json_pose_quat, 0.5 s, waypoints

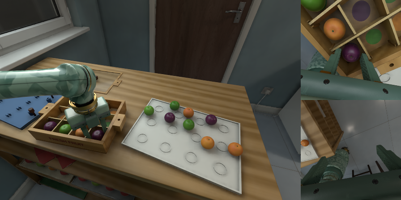R 542 -384 303, 0 0 -100, 0 -100 0, 110. L 384 330 52, 0 0 -100, 86 -51 0, 44. Base. Head 26 41. Camera 197 37 457, 68 33 -66, 44 -90 0
{"right": {"position": [0.542, -0.384, 0.303], "rotation": [0.000, -1.000, 0.000, 0.001], "gripper": 0.110}, "left": {"position": [0.384, 0.330, 0.052], "rotation": [0.001, -0.869, -0.495, -0.001], "gripper": 0.044}, "base": [0.000, 0.000, 0.000], "head": [0.455, 0.718]}

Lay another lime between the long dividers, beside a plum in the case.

{"left": {"position": [0.422, 0.279, 0.101], "gripper": 0.053}}
